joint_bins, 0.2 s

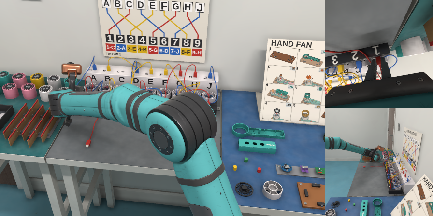R joints -15 26 90 -75 47 101, 1005 99 848, 71 -53 -47, 60 80 0, 13. Base. Camera -111 387 1607, 70 -39 -59, -49 -87 0

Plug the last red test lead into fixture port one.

128 128 128 128 128 128 0 128 128 128
